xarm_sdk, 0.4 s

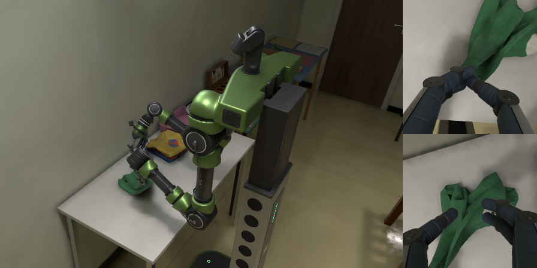R 590 -26 186, 20 8 -98, -12 -99 -10, 34, tips 0 -26 145, 12 25 146, -12 25 146. L 430 120 162, 17 -14 -98, 18 -97 17, 0, tips 0 -2 143, 12 0 147, -12 -12 145. Base. Camera -398 1185 1328, 38 -74 -55, -86 -50 8
right.set_servo_cartesian([590.5, -26.4, 186.3, -174.0, -10.6, -8.0])
right.set_gripper_position(226)
right.move_thumb(0.0, -25.9, 145.2)
right.move_index(11.5, 24.7, 146.5)
right.move_middle(-11.5, 24.7, 146.5)
left.set_servo_cartesian([430.2, 119.7, 162.4, 170.2, -8.2, 11.9])
left.set_gripper_position(0)
left.move_thumb(0.0, -1.6, 143.3)
left.move_index(11.5, -0.3, 146.6)
left.move_middle(-11.5, -11.9, 144.8)
base.move(0.0, 0.0, 0.0)

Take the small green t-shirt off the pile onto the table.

right.set_servo_cartesian([598.0, 24.1, 143.4, -177.0, -6.6, -6.7])
right.move_thumb(0.0, -26.0, 145.2)
right.move_index(11.5, 24.8, 146.4)
right.move_middle(-11.5, 24.8, 146.4)
left.set_servo_cartesian([430.2, 119.4, 162.5, 170.2, -8.2, 11.9])
left.move_thumb(0.0, -19.6, 132.2)
left.move_index(11.5, 18.2, 136.6)
left.move_middle(-11.5, 0.3, 139.9)
